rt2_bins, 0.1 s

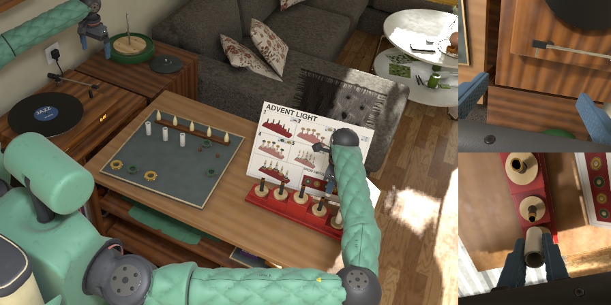R 755 -539 192, 0 0 -100, 100 3 0, 20. L 859 544 291, 0 0 -100, 0 100 0, 110. Camera -398 -708 1361, 66 32 -69, 49 -87 6

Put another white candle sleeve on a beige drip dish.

0 128 129 127 128 128 128 229 128 128 128 128 128 128 0
